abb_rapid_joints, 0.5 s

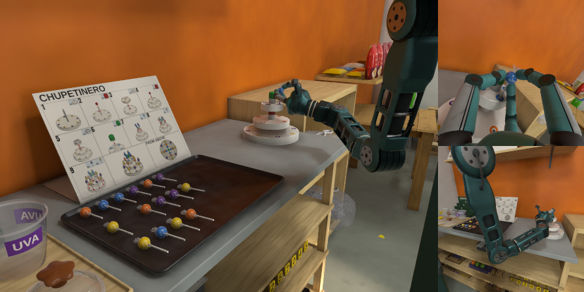R joints 23 3 104 92 -53 8, 600 -88 1008, 97 -15 19, -14 -99 -7, 20, tips 0 -18 153, 16 9 152, -15 9 153. Torso joints 622. Base. Camera -361 793 1237, 80 -50 -33, -53 -85 -1
MoveAbsJ [23.1,2.6,104.0,91.8,-53.4,8.5], vmax, fine, tool0;
g_MoveTo 19.9;
Set_thumb [0.0,-18.4,153.0];
Set_index [16.1,9.3,152.4];
Set_middle [-15.5,8.9,152.6];
Set_torso [621.8];
Set_base [0.0,0.0,0.0];

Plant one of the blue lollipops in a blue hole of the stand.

g_MoveTo 29.0;
Set_thumb [0.0,-22.9,153.2];
Set_index [19.5,11.3,152.5];
Set_middle [-18.9,10.9,152.7];
